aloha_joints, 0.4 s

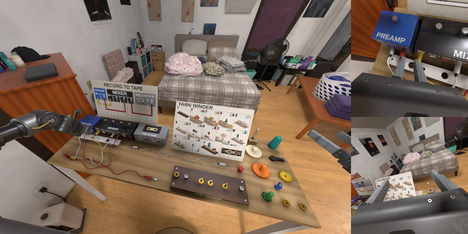R joints -33 58 51 144 -32 -19 -84, 448 -417 1149, 96 26 -7, 24 -95 -18, 110. L joints 62 74 -76 85 -44 -25 -91, 572 636 867, 53 24 -81, 4 -97 -26, 23. Torso joints 734. Base. Camera 138 13 1438, 74 11 -66, 15 -99 0
[1.077, 1.284, -1.326, 1.486, -0.768, -0.432, -1.589, 0.20, -0.573, 1.011, 0.889, 2.520, -0.550, -0.330, -1.462, 1.00, 0.734, 0.000, 0.000, 0.000]

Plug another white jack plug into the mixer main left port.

[1.099, 1.162, -1.273, 1.743, -1.142, -0.752, -0.901, 0.24, -0.574, 1.010, 0.890, 2.520, -0.551, -0.329, -1.462, 1.00, 0.734, 0.000, 0.000, 0.000]
